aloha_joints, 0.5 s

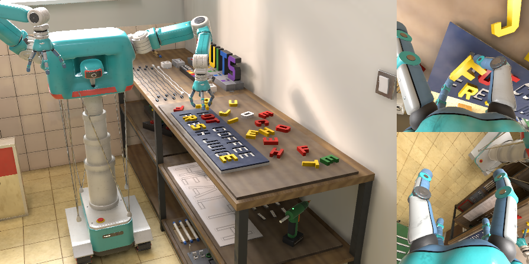R joints 141 70 -111 113 -47 82 147, 359 -217 323, 0 0 -100, 0 100 0, 126, tips 0 -73 123, 72 0 123, 0 72 123, -72 0 123. L joints 80 95 -94 109 -82 68 102, 395 471 71, 1 1 -100, 28 96 1, 55, tips 0 34 123, 99 0 106, 0 -35 123, -98 0 106. Torso joints 439. Base. Camera 2370 -269 844, -86 31 -40, 35 94 -2
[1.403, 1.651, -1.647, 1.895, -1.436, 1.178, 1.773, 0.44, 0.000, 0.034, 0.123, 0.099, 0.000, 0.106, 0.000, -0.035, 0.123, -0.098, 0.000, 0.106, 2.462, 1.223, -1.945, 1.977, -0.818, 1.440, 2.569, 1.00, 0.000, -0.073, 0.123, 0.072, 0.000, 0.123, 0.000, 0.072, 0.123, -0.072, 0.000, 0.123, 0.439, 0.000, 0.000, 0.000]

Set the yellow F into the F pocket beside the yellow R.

[1.460, 1.522, -1.686, 2.041, -1.516, 1.158, 2.299, 0.32, 0.000, 0.025, 0.121, 0.099, 0.000, 0.106, 0.000, -0.021, 0.119, -0.098, 0.000, 0.106, 2.462, 1.224, -1.945, 1.978, -0.818, 1.439, 2.569, 1.00, 0.000, -0.073, 0.123, 0.072, 0.000, 0.123, 0.000, 0.072, 0.123, -0.072, 0.000, 0.123, 0.439, 0.000, 0.000, 0.000]
